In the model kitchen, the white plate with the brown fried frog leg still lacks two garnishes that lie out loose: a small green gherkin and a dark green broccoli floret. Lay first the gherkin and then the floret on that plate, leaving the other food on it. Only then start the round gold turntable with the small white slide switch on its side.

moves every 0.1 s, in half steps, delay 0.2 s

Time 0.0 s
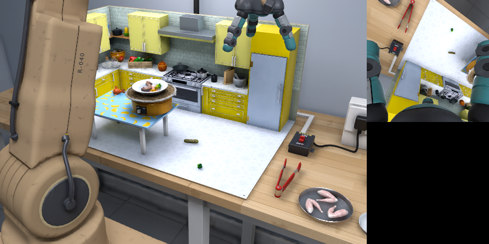C528 R540559457500600500413500550133t500420620i570540620m430540620e467498377

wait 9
R499498502
R491488513t500504500i497498500m503498500
R482478530500502500500t500507500i494496500m506496500
R469470552500504500500t500510500i491495500m509495500
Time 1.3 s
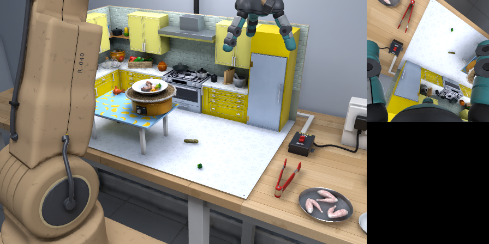C528 R540559457500600500413500550133t500420620i570540620m430540620e467498377

R457470569500504500500t500511499i491495499m509495499
R448492576500504500500t500511499i491495499m509495499
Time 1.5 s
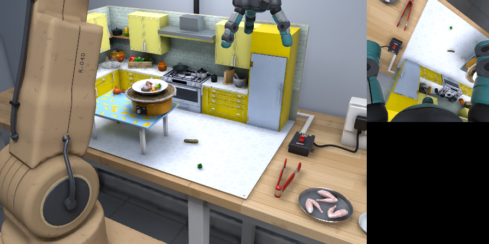C528 R539557460500600500414500550133t500423620i566538620m434538620e467498378

R445522577500504500500t500511499i491495499m509495499
R450552568502506501500t500511500i491495500m509495500
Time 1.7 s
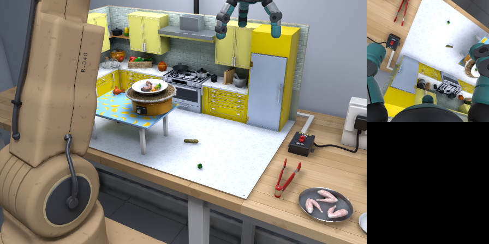C528 R534554468500600500415500552120t500430620i560535620m440535620e467499381

R456574554502506501500t500511500i490494500m510494500
R461586543502504501500t500511500i490494500m510494500
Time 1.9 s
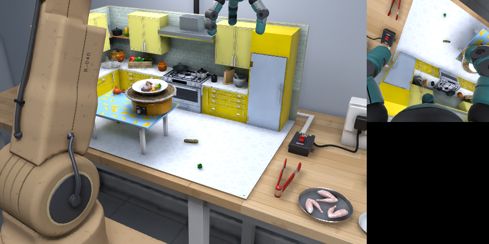C528 R528556476500600499415501553107t500437619i555532620m445532620e467500386

R464592535500504500500t500512499i490494500m510494500
R468596528500504500500t500512496i490494497m510494497
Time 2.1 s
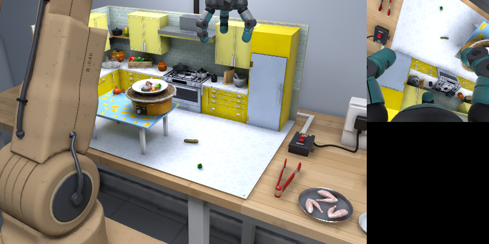C528 R523564482500600500417500555095t500443619i550529620m450529620e467502389

R472598523500506500500t500512494i490494495m510494495
R473598522t500511492i490494492m510494492
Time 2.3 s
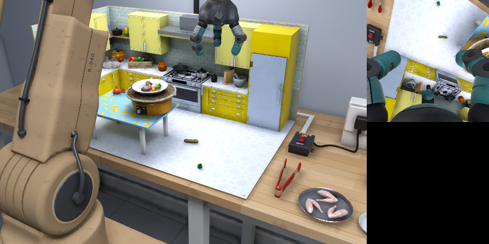C528 R519574486500600500417500556082t500450619i545526620m455526620e467503392

R475600520500504500500t500511493i490494492m510494492
R476600519500504500500t500505496i495497496m506496495
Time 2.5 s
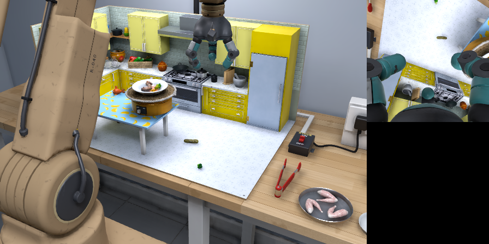C528 R516584489500600500419500558068t500457616i539522617m461522617e468505396

R477600517500504500500t500505498i495497497m505497497
R479602516t500500499i499499499m501499499
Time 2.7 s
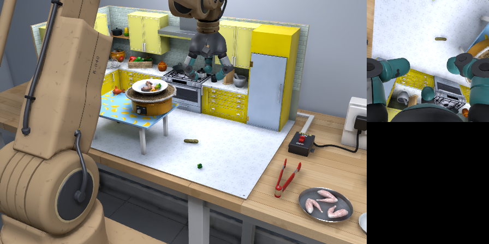C528 R514595491500600500419500559055t500464611i533519613m467519613e469507400

R477600515t500504498i494497497m505497497
R478598513t500501500i500500499m502499499
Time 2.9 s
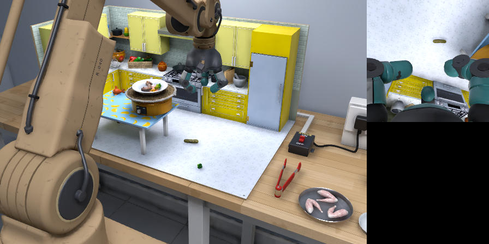C528 R511607493500600500420501561049t500466610i531518611m470517610e470511404

R481594510i499499499
R485580508t500504498i494497497m505497497
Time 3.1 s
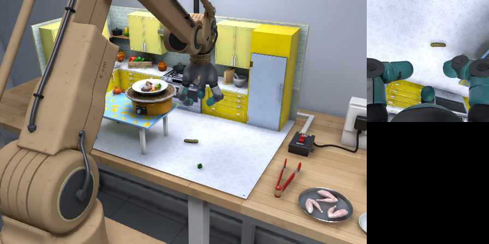C528 R509618495500600500421500561046t500467609i529517610m471517610e471515409

R488564508t500500501i499500501m500500501
R490546505t500500501i500500501
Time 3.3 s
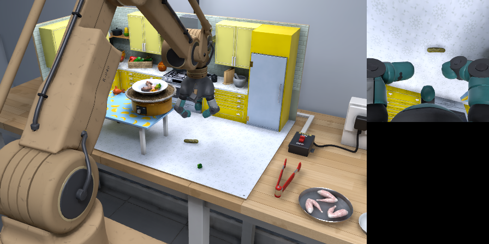C528 R507628496500600500421500561043t500468609i528516609m473516609e472519414

R493530502
R497514500
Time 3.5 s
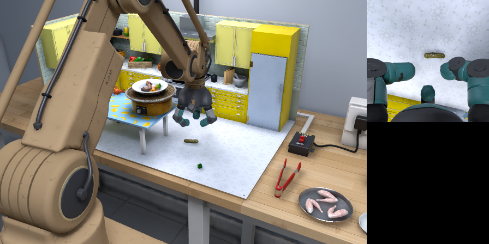C528 R505636497500600500421500561039t500470608i526515608m475515608e473523418

hold
hold
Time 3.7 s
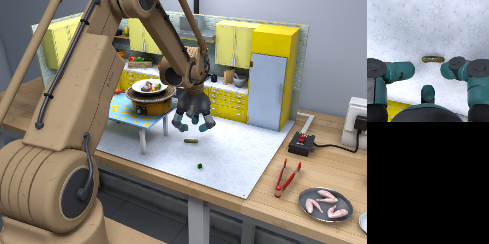C528 R505639497500600500421500561041t500469610i527515609m473515609e473525419

hold
hold
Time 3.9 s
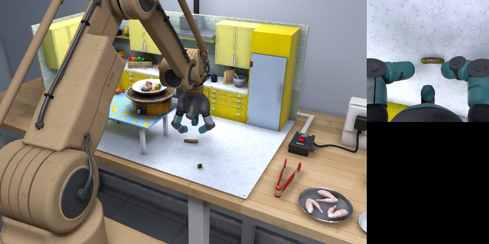C528 R504640497500600500421500561042t500469610i527516610m473516610e473526420

R497512500
R496526502502502501500
R493538505
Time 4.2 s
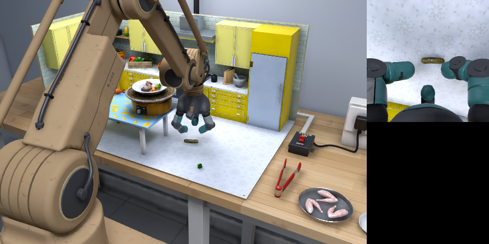C528 R504640497500600500421500561042t500469610i527516610m473516610e473526420

R492542503
R493536502
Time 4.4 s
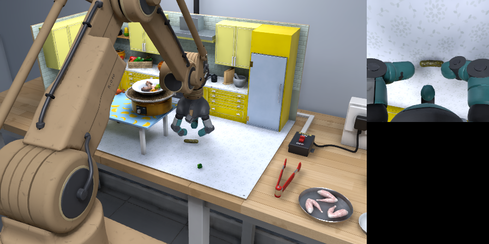C528 R504644498500600500421500561042t500469610i527516610m473516610e473527421

R495528503
R496522502
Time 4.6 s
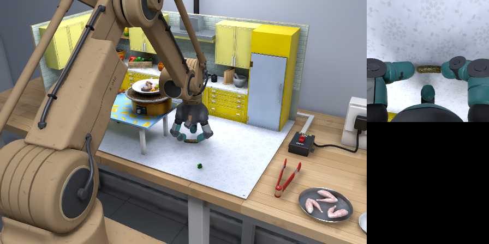C528 R503648498500600500421500561042t500469610i527516610m473516610e474530423

R496518502
hold
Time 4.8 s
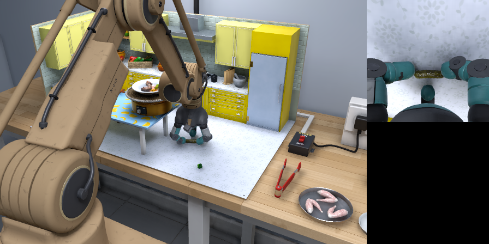C528 R503651498500600500421500561042t500469610i527516610m473516610e474532425

hold
Rt500502500i498499500m502499500
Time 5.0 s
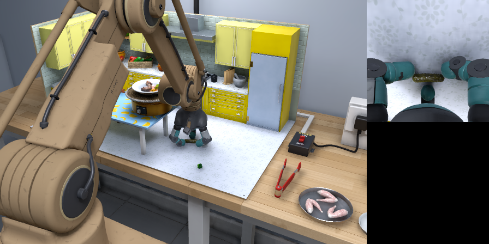C528 R502653499500600500421500561042t500469610i527516610m473516610e474533425

Rt500505500i496497500m504497500
R500500500t500506500
Rt500506500i495497500m505497500
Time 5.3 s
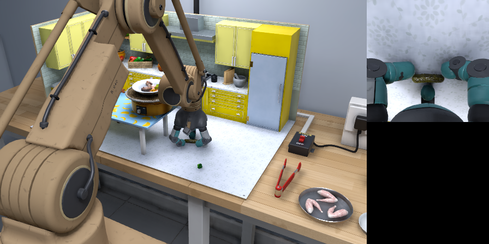C528 R502653499500600500421500561041t500470610i527515610m473515610e474533426

Rt500506500i495497500m505497500
Rt500506500i495497500m505497500
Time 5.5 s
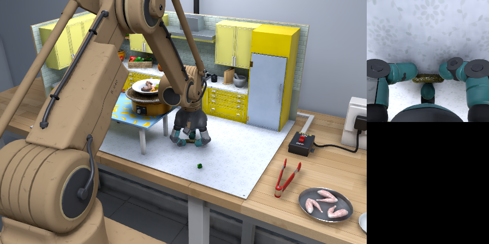C528 R502653499500600500421500561034t500474610i524514610m476514610e474534426

Rt500506499i495497500m505497500
Rt500506500i494497503m506497503
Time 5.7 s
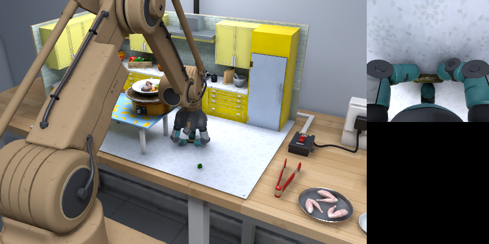C528 R502653499500600500421500561028t500477610i521512610m479512610e474534426

Rt500506500i494497502m506497502
Rt500505500i494497501m506497501
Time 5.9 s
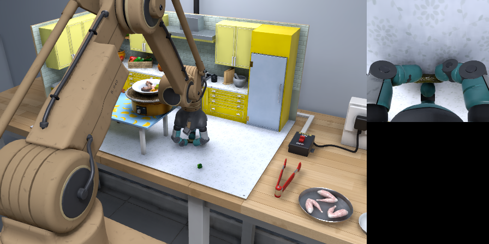C528 R502653499500600500421500561022t500481610i519511610m481511610e474534426

Rt500501499i498499498m502499498
Rt500501497i496498495m504498495
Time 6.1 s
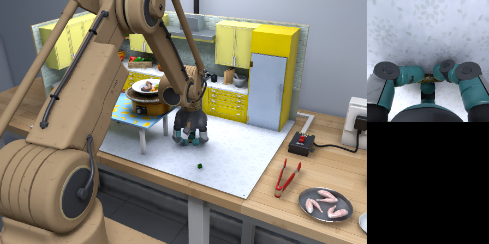C528 R502653499500600500421500561016t500484610i516509613m483510613e474534426

Rt500502496i495497493m506496493
Rt500503496i494497494m507496493
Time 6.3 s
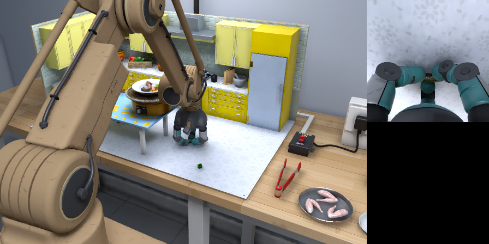C528 R502653499500600500421500561015t500484610i516509613m484510613e474533426

Rt500503498i495497496m507496494
Rt500502499
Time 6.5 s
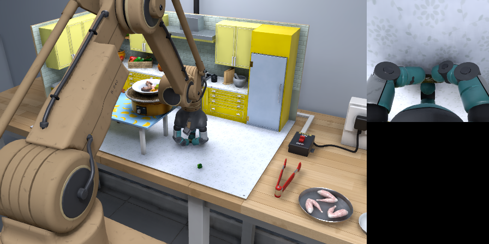C528 R502653499500600500421500561014t500484608i515509611m484509612e474534426

Rm506496495
hold
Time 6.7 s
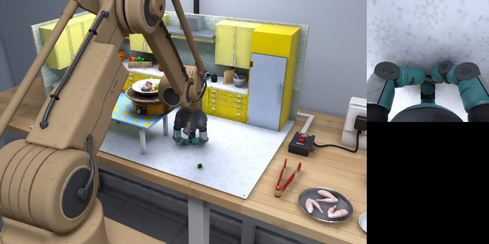C528 R502653499500600500421500561013t500485608i515508611m484509611e474534426

hold
R504486495500504500500i496498496
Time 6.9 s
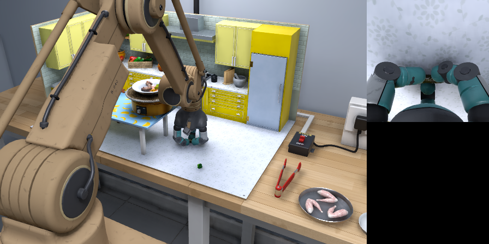C528 R502653499500600500421500561013t500485608i514508611m484509611e474534426

R509472492500508500500
R515452489500514500500
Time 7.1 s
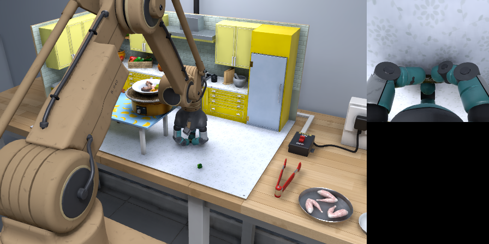C528 R502653499500600500421500562013t500485608i514508611m484509611e474534426

R520434488500520500500
R520416486499526502500m507496494
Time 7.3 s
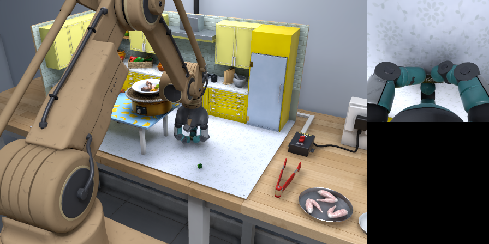C528 R503649498500600500424500565013t500485608i515508611m484509611e474532424

R517404486499532502500
R509398489500536500500
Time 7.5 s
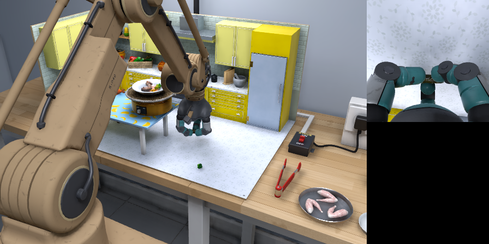C528 R506641496500600500429500571013t500485608i515508611m484509611e474527421

R504394493500538500500
R495394496499538502500
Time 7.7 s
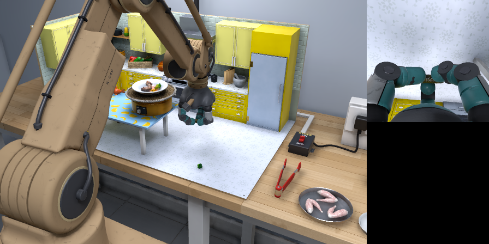C528 R507631495499600500439500579013t500485608i515508611m484509611e473522416

R489396498499538502500
R479398503500538500500
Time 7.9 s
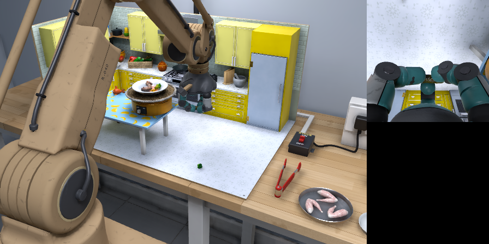C528 R507619494499600499451500587013t500485608i515508611m484509611e471516411

R471400507500538500500
R460402510499538502500
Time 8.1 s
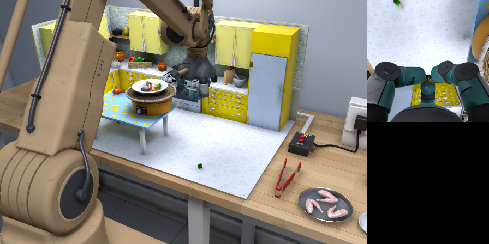C528 R506608494498600499463500593013t500485608i515508611m484509611e469512406

R451406514499536502500
R443412520500536500500
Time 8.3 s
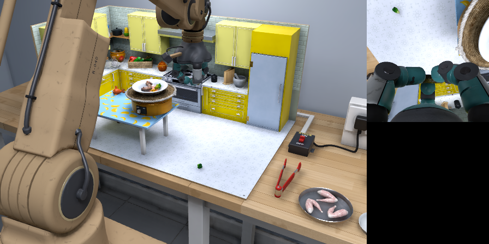C528 R502597495498600499477500597013t500485608i515508611m484509611e466508402

R435420523500538500500
R425430526500538503500
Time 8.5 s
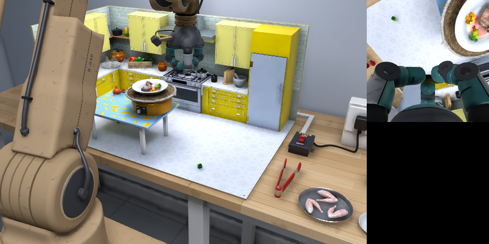C528 R497587497497600499490501600013t500485608i515508611m484509611e463506400

R418442528500538503500
R409464533500538500500
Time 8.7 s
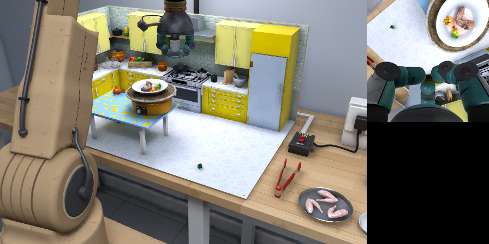C528 R490579500497600499505501600013t500485608i515508611m484509611e461505398

R406488536500536500500
R413524534500536503500
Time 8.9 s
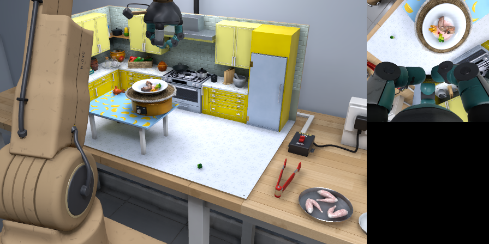C528 R481573503496600499519501598013t500485608i515508611m484509611e458504398

R426554528500538503500
R446576520500536503500
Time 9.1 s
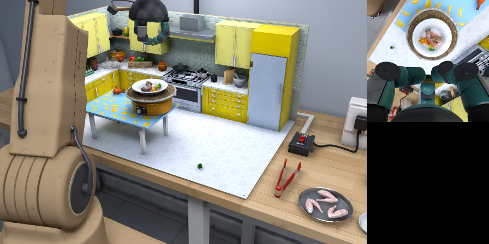C528 R471573507497600500532501595013t500485608i515508611m484509611e455505400

R464586514500534503500
R481578507499530502500
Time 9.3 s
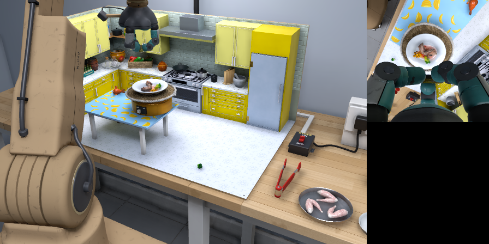C528 R463581510496600500545502589013t500485608i515508611m484509611e453506403

R490566502500524500500i496499497m507495493
R497548500500516500500
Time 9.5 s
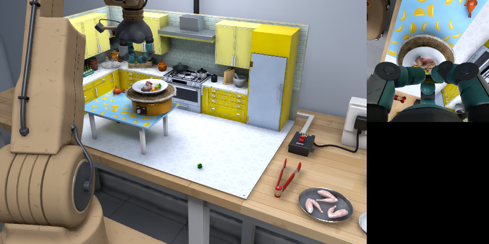C528 R460590511495600501556502583013t500485608i515508611m484509611e452508406

R498530499500510500500
R500514500499506502500
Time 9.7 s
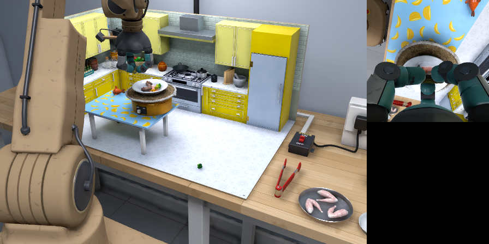C528 R459597511495600501562502578013t500485608i515508611m484509611e452510408

hold
hold
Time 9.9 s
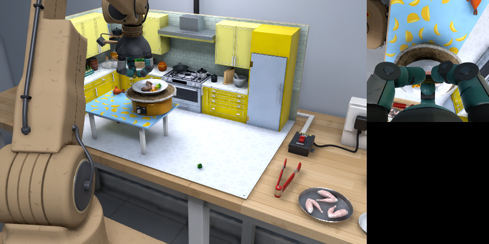C528 R459599511495600501565502576013t500485608i515508611m484509611e452511409

hold
hold
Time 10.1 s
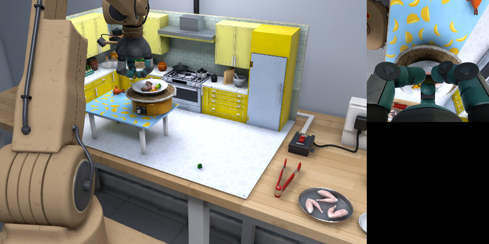C528 R459600511495600501565503576013t500485608i515508611m484509611e452511410

R501512498
R503526497
R504528495
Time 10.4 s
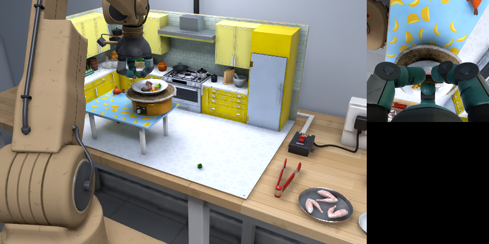C528 R459600511495600501565503576013t500485608i515508611m484509611e452511410

R504522495t500501500i497499498m505496496
R503512497i499500500m502499499
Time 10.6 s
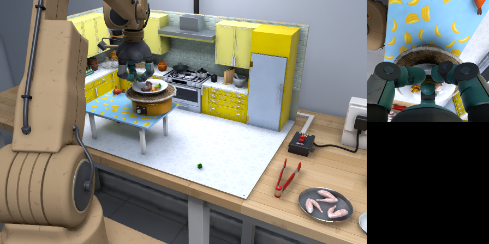C528 R460603511495600501565503576013t500485608i515508611m484509611e452512410

Rt500499500i500500499m499500500
R500502500i501501498m499501498
